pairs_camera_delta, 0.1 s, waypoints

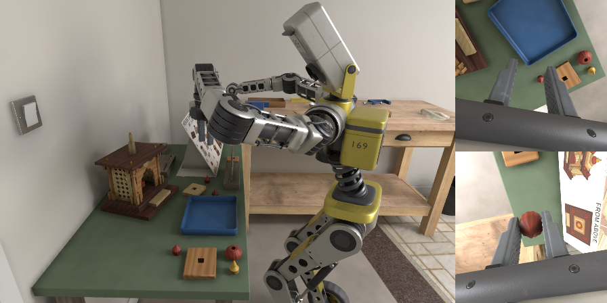R 25 -122 1528, 0 92 39, -100 -1 1, 26. L -71 -39 937, 0 92 39, 66 29 -69, 34. Base. Camera 633, 0 -92 -39

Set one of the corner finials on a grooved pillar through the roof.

R: position x=+0 y=-83 z=-34 rotation rx=+0.1 ry=+0.2 rz=+0.1 grip=-26 | L: position x=+0 y=+0 z=+0 rotation rx=-0.2 ry=-0.1 rz=+0.1 grip=+1 | base forward=+1 left=+0 turn_left=+0.0
